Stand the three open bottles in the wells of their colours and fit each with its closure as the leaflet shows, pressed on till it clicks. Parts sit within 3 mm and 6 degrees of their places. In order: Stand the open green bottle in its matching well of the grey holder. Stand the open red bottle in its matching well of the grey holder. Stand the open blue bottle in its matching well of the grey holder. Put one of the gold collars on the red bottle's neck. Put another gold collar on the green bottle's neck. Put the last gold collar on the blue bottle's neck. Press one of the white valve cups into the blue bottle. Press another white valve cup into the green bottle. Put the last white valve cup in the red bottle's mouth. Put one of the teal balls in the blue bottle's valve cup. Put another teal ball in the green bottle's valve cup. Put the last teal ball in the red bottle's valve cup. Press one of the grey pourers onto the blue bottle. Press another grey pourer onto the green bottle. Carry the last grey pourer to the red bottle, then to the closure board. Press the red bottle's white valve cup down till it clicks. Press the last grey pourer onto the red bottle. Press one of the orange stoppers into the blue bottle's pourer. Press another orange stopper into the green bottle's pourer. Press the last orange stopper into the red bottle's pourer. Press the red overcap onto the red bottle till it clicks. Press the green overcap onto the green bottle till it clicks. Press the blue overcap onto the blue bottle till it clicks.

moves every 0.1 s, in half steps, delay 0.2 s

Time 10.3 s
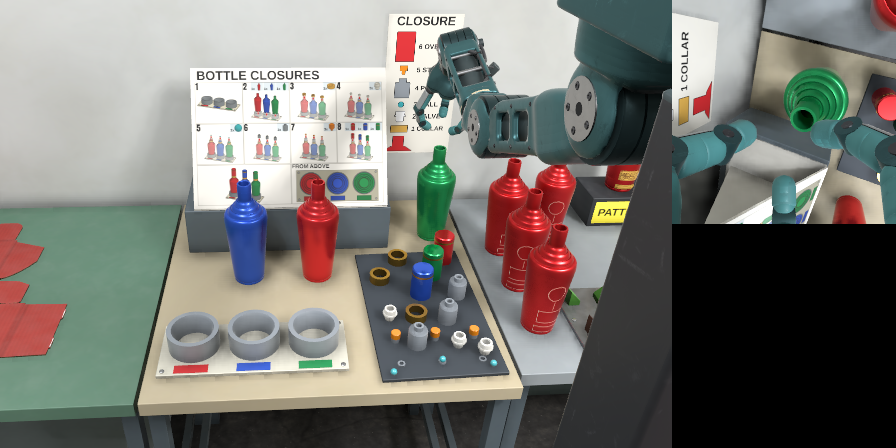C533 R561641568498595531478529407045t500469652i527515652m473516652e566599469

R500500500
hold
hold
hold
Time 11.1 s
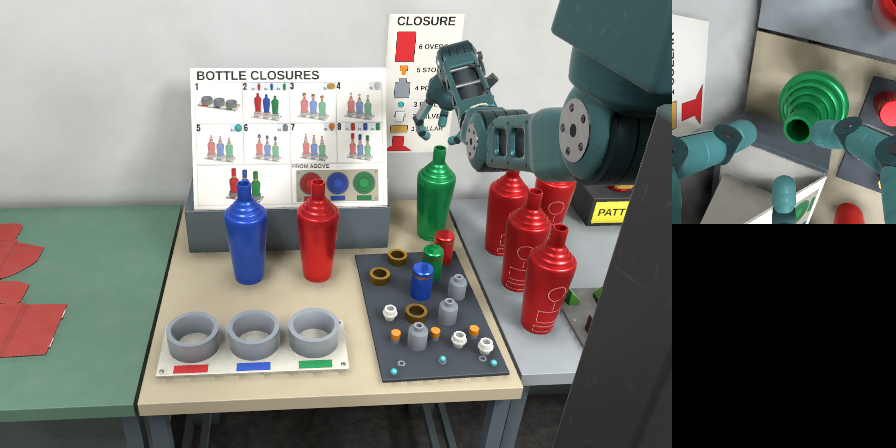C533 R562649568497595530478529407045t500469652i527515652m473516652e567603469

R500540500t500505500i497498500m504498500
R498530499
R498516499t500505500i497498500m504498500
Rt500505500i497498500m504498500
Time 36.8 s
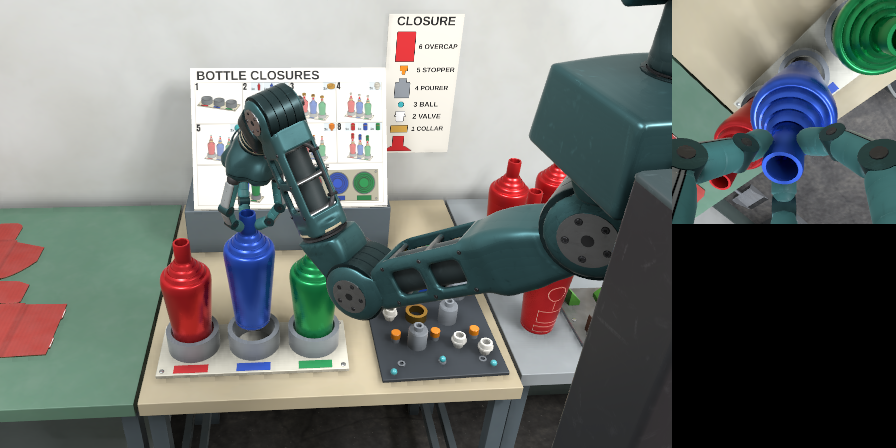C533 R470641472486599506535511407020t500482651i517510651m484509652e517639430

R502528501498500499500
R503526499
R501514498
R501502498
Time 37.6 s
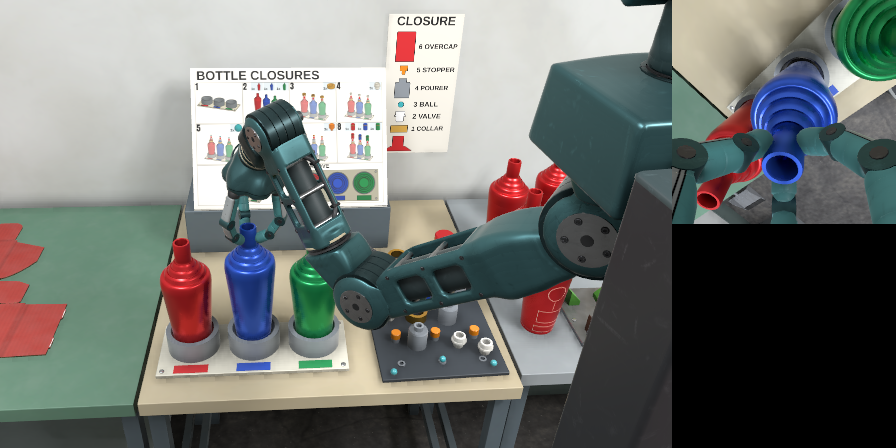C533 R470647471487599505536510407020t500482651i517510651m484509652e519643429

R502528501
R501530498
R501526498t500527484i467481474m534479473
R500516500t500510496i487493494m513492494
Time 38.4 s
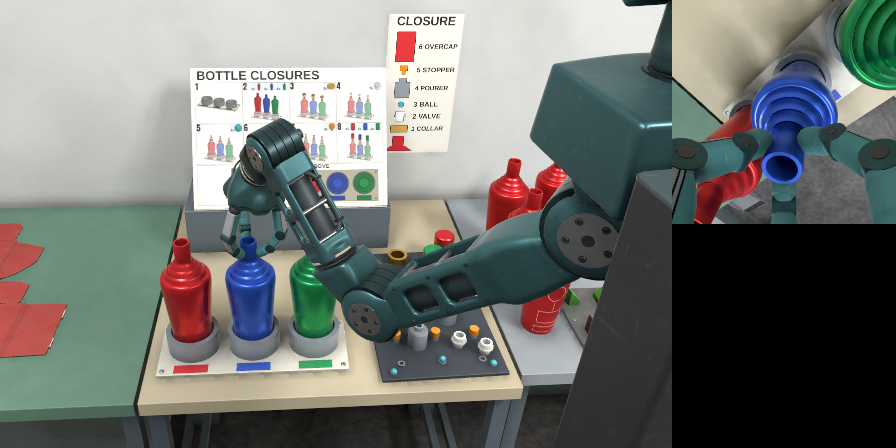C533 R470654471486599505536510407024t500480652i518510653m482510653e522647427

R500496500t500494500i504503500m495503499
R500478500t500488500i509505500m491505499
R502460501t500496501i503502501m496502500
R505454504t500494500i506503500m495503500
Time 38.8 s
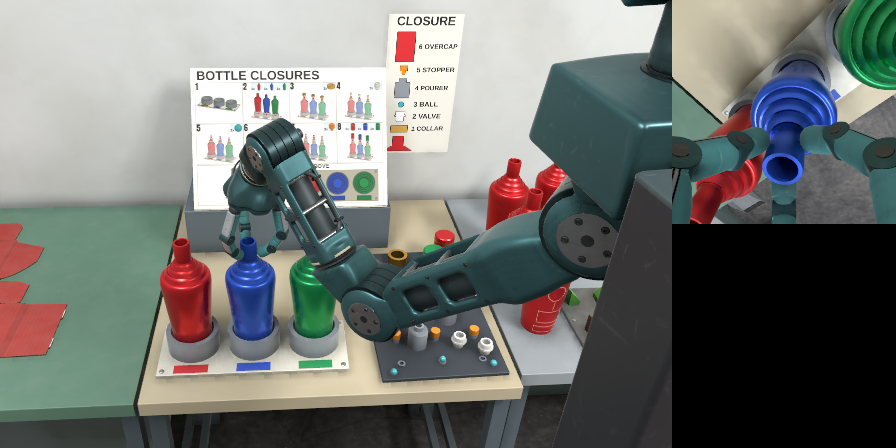C533 R470654471487599505536510407031t500476651i521512652m479512652e522646428

R509460510500504500500t500496501i504503501m496503501
R527474526500510500500m496502500
R547490546499516497500
R566504561497522497500t500498500i501501500
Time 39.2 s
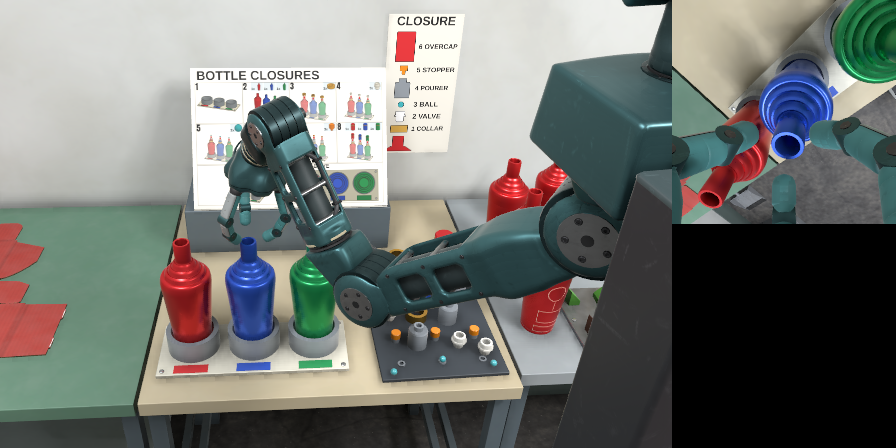C533 R472645473486599506534510406047t500468652i527516652m472516652e520641432

R574516566497524497500t500499500
R575528564498526495500
R576534560498528495500
R575540558498528495500
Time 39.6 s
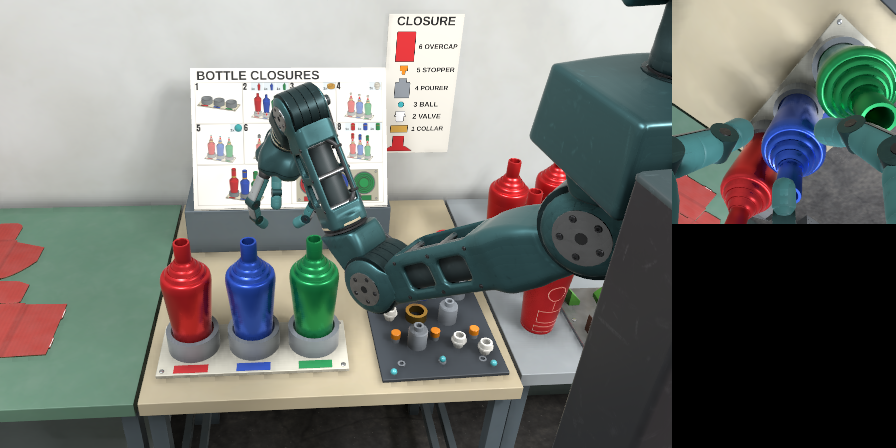C533 R486646486489599506518508402051t500466652i529517653m471517652e527643439

R575544558498528495500
R575546558498528495500
R574548555497528497500
R572546555497526497500
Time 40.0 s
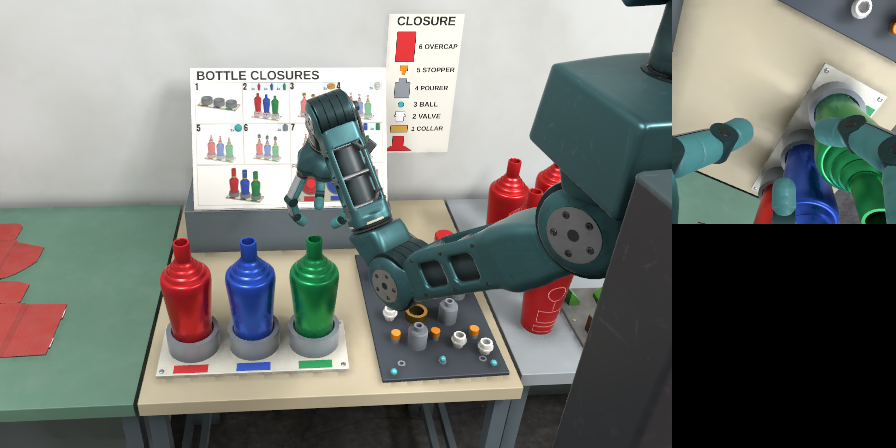C533 R503656499494600505497505400051t500466652i529517653m471517652e536646443

R571548557497526497500
R571548558497528497500
R571548558497528497500
R568548560499528497500
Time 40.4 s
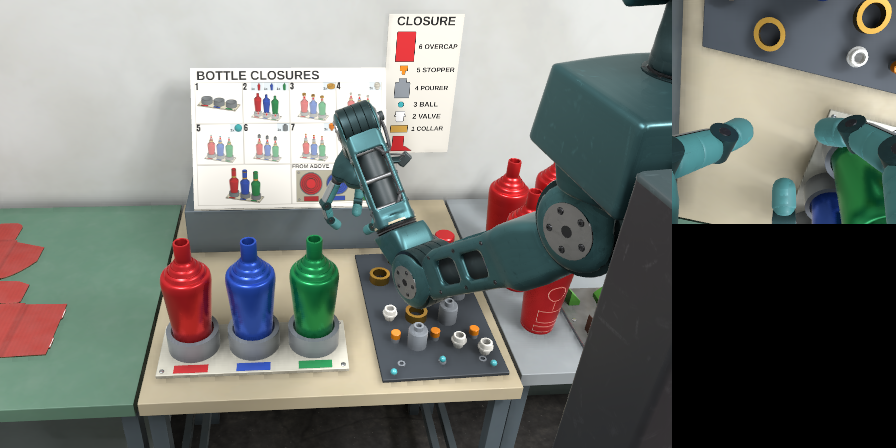C533 R519666512497600502477502403051t500466652i529517653m471517652e544647448

R566550561499526497500
R562550566499526497500
R554548570501524498500
R536542566500520500500
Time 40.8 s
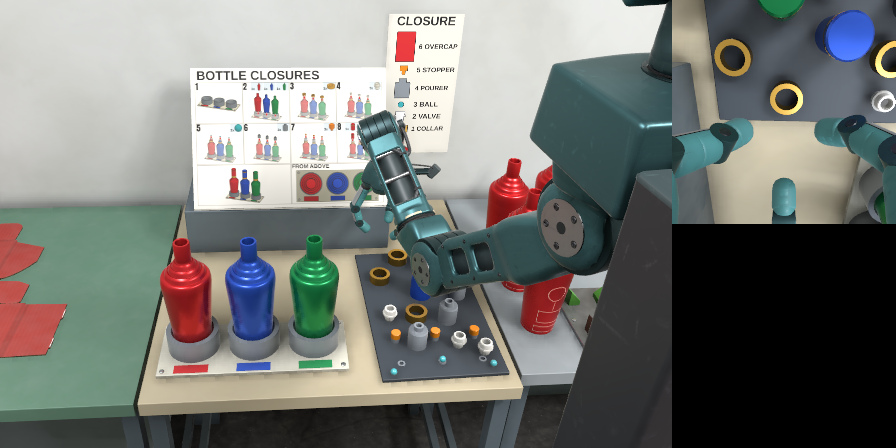C533 R535679527500600500455500411051t500466652i529517653m471517652e551644454

R521532556500516500500
R510516533
R500504511
hold
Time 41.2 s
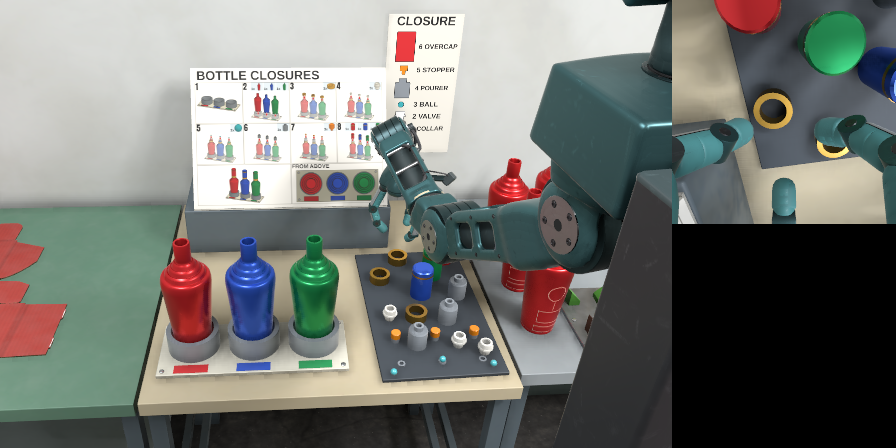C533 R541686538500600498445499417051t500466652i529517653m471517652e552635462

hold
hold
hold
hold
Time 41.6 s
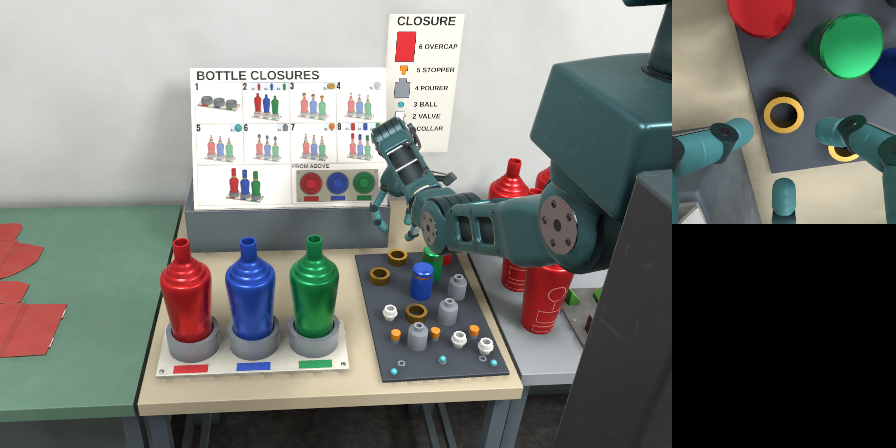C533 R541686538500600499445499416051t500466652i529517653m471517652e552635462

R497498501
hold
hold
hold
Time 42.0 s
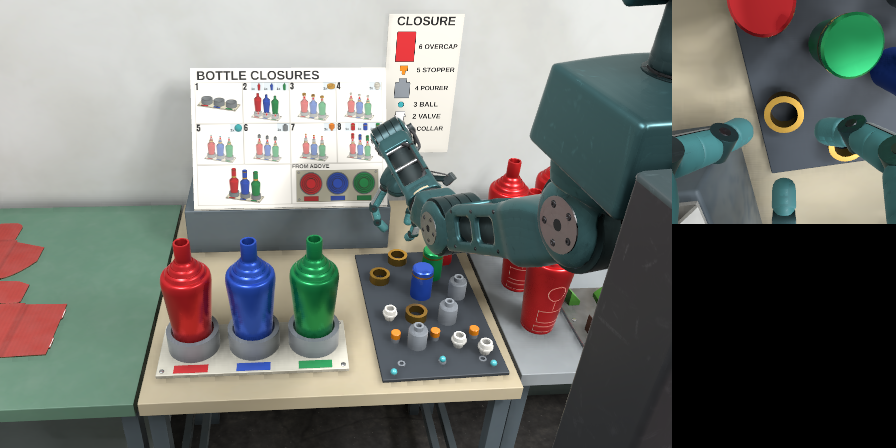C533 R540686539500600500445500416051t500466652i529517653m471517652e552634462

R501530498
R503560499
R503572499
R500570500t500503500i497498500m502499500
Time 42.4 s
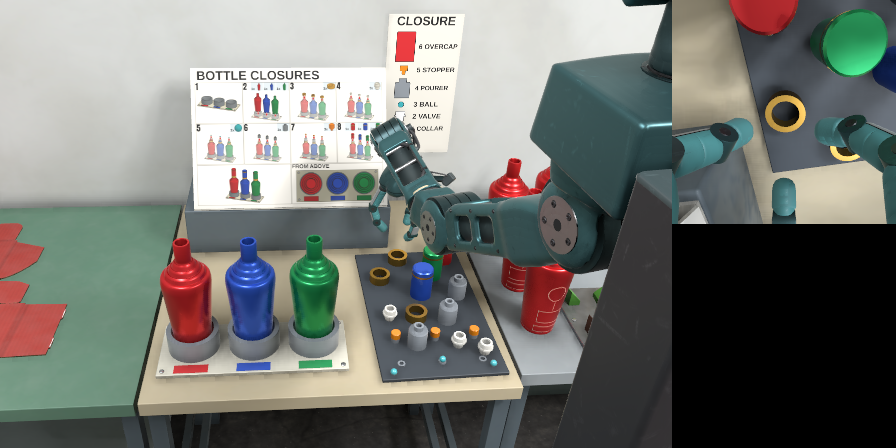C533 R540690538500600499445499416051t500466652i529517653m471517652e552635461

R500556500t500505500i495497500m504498500
R500536500t500505500
R500516500t500505500i495497500m504498500
Rt500505500i495497500m504498500
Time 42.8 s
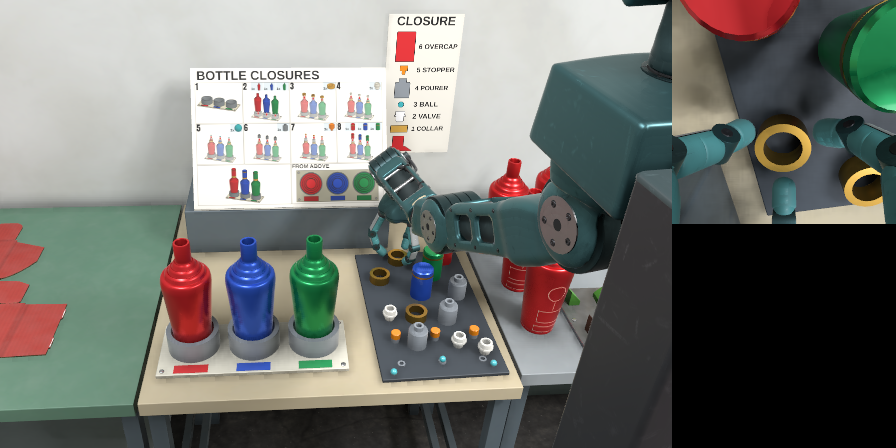C533 R541703538500600499445499416044t500470652i526515653m473516652e552633463

R500500500t500505500i495497500m504498500
Rt500507498i491495496m508495497
Rt500521490i473485484m526485485
Rt500533480i460477468m540477470
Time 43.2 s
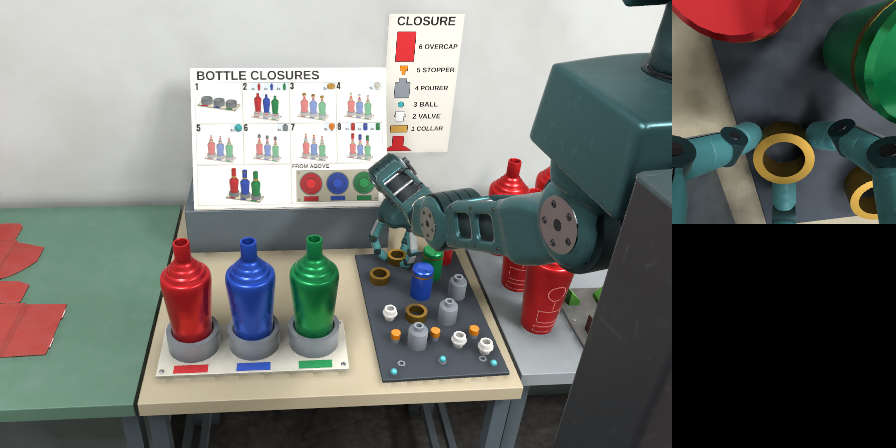C533 R541705538500600500445500416037t500474653i523513653m476514653e552633463

R500498500t500537477i457475463m543475465
R500482500
R498464495t500535478i458476464m542476466
R490452475
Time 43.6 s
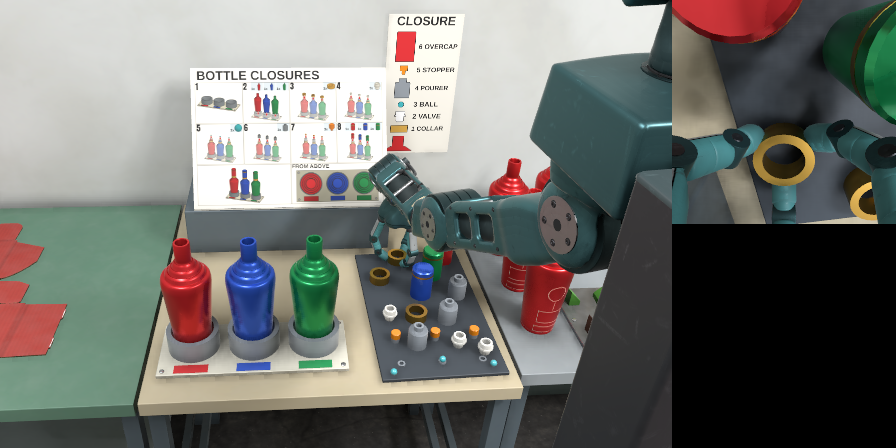C533 R541704538500600499445500416034t500476652i521512652m477513651e552634462

R480448455
R462448438500496500500
R445444432500494500500
R431442436498492499500
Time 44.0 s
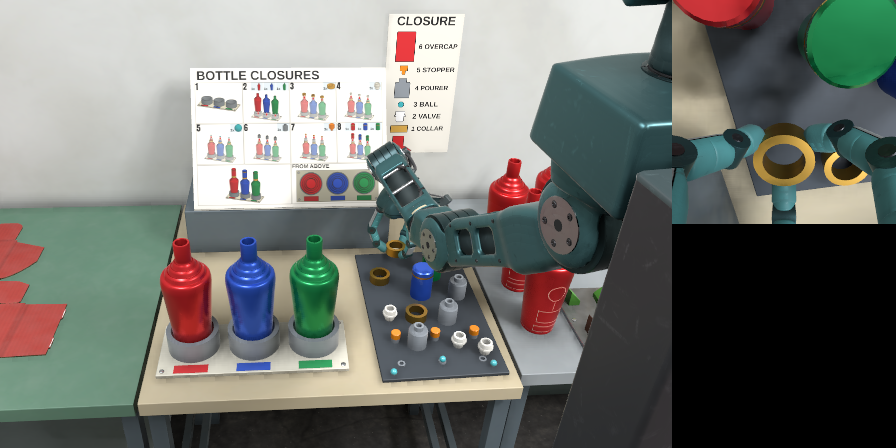C533 R538694532500600500445500416034t500476652i521512652m477513651e551644454

R424442446498492499500
R420444451498490499500
R419442453498490499500
R419442453498490499500
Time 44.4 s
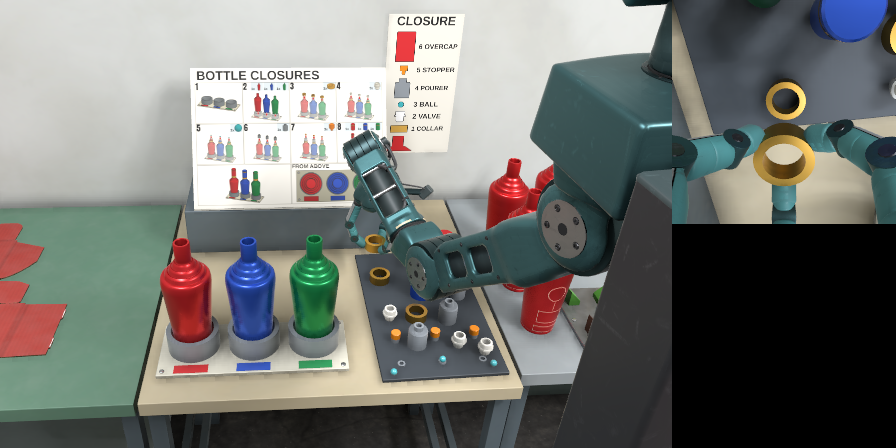C533 R520680517500600501452501412034t500476652i521512652m477513651e543646448

R417444452498490499500
R419446453500490500500
R416446454500490500500
R415448453498490499500
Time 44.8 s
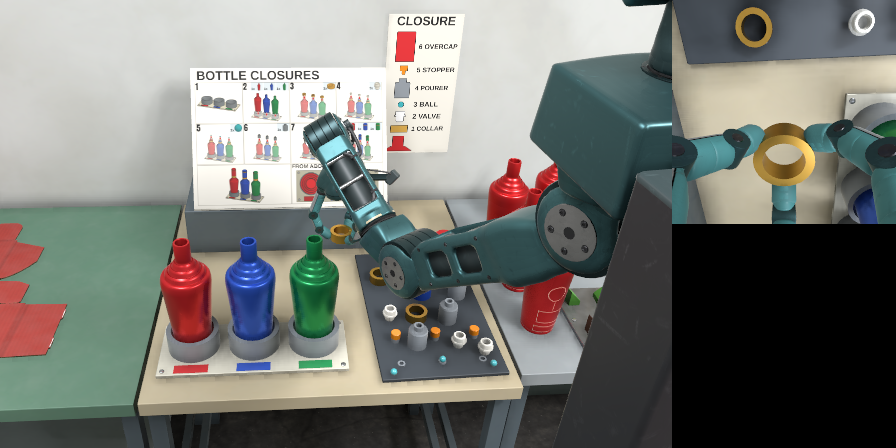C533 R502667507500600501458501409034t500476652i521512652m477513651e532641445

R415450453497492501500
R415450453499490502500
R416450454500490500500
R415454453500490500500
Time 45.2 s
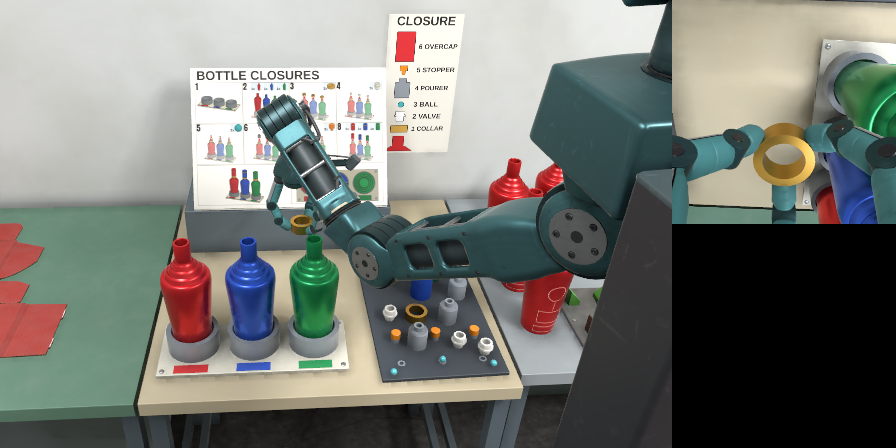C533 R486658498500600500464500407034t500476652i521512652m477513651e520632442

R411458450499490502500
R411462446499490502500
R414470443500490500500
R413482440500490500500
